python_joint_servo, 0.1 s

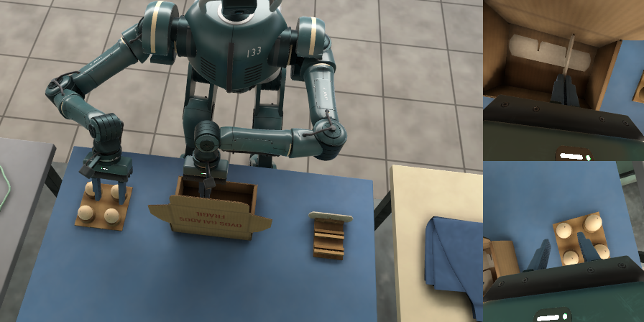R joints 66 51 -45 110 -121 100 46, 526 -269 90, 49 -2 -87, -4 -100 0, 53. L joints 93 11 -84 95 -106 94 83, 478 -27 61, 34 -1 -94, 1 -100 1, 2. Torso joints 246. Base. Camera 959 85 1189, -47 -2 -88, -11 99 4
right.servo_j([1.144, 0.883, -0.785, 1.923, -2.105, 1.741, 0.801])
right.gripper.move(0.053)
left.servo_j([1.629, 0.196, -1.463, 1.655, -1.843, 1.632, 1.446])
left.gripper.move(0.002)
torso.move(0.246)
base.move(0.000, 0.000, 0.000)

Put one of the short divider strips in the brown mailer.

left.servo_j([1.608, 0.199, -1.479, 1.663, -1.865, 1.615, 1.454])
left.gripper.move(0.004)
